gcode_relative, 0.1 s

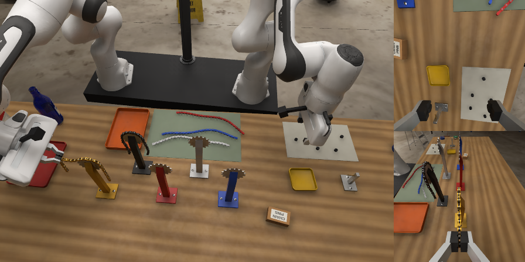R 699 -218 224, -6 81 -58, 100 7 -1, 3. L 472 497 170, 11 -10 -99, -99 -8 -10, 80. Camera 1008 233 857, -58 -9 -81, -14 99 -2

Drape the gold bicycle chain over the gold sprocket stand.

T1 G91 G1 X0.0 Y0.0 Z0.0 A0.0 B0.0 C0.0 S3.6
